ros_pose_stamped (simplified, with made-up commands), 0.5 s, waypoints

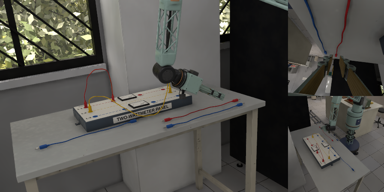R -13 -675 61, -86 4 -50, -5 -100 0, 30. Camera 895 408 521, -40 -87 -30, -89 44 -9
pose: {position: {x: -0.0126, y: -0.6748, z: 0.0608}, orientation: {x: -0.867, y: 0.021, z: 0.498, w: 0.011}}
gripper: {position: 0.0296}

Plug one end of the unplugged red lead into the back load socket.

pose: {position: {x: -0.0840, y: -0.6722, z: 0.0513}, orientation: {x: -0.874, y: 0.016, z: 0.486, w: 0.010}}
